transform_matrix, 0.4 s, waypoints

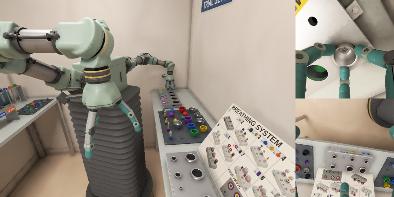R 330 -461 337, 0 0 -100, 0 100 0, 142, tips 0 -82 147, 71 41 147, -71 41 147. L 282 739 49, 0 0 -100, -17 99 0, 36, tips 0 26 146, 22 -12 146, -22 -14 146. Base. Camera 558 -761 583, -31 87 -39, 95 31 -5
right matrix: -1.000 0.000 -0.002 0.330 0.000 1.000 0.001 -0.461 0.002 0.001 -1.000 0.337; gripper: 0.142; thumb: 0.000 -0.082 0.147; index: 0.071 0.041 0.147; middle: -0.071 0.041 0.147
left matrix: -0.986 -0.169 -0.001 0.282 -0.169 0.986 0.002 0.739 0.001 0.002 -1.000 0.049; gripper: 0.036; thumb: 0.000 0.026 0.146; index: 0.022 -0.012 0.146; middle: -0.022 -0.014 0.146
base: 0.000 0.000 0.000

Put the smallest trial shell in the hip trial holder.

right matrix: -1.000 0.000 -0.003 0.330 0.000 1.000 0.002 -0.461 0.003 0.002 -1.000 0.337
left matrix: -0.986 -0.164 0.002 0.282 -0.164 0.986 -0.002 0.740 -0.002 -0.003 -1.000 0.046; gripper: 0.022; thumb: 0.000 0.020 0.144; index: 0.014 -0.008 0.143; middle: -0.015 -0.009 0.143
